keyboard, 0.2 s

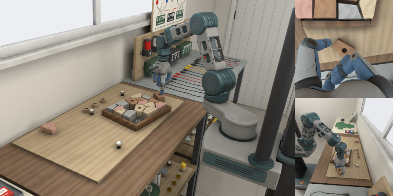R 110 637 1511, 0 100 0, -11 0 99, 96, tips 0 -57 158, -23 0 97, 0 57 158, 15 0 130. Base. Camera 719, 3 42 91, 100 -6 0

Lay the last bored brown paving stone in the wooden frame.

> f6 s1 i1
